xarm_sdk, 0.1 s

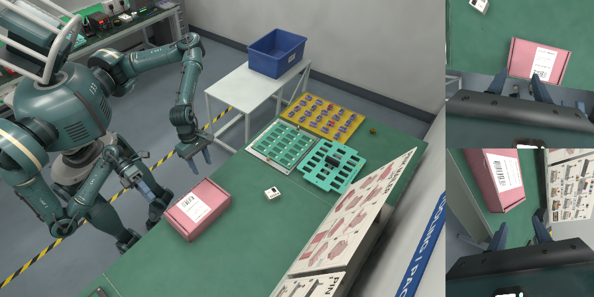R 359 -74 933, 83 -26 -50, 48 -14 87, 50. L 486 85 997, 27 -9 -96, -31 -95 0, 51. Base. Camera 864 -404 1755, -34 58 -74, 89 45 -6
right.set_servo_cartesian([359.3, -74.0, 933.2, 119.9, 0.3, 73.0])
right.set_gripper_position(386)
left.set_servo_cartesian([486.2, 84.6, 996.9, -179.9, -16.6, -18.1])
left.set_gripper_position(390)
base.move(0.0, 0.0, 0.0)

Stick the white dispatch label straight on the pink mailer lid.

right.set_servo_cartesian([359.4, -74.6, 933.3, 119.9, 0.3, 72.5])
left.set_servo_cartesian([487.3, 84.6, 996.4, -179.7, -16.5, -18.1])
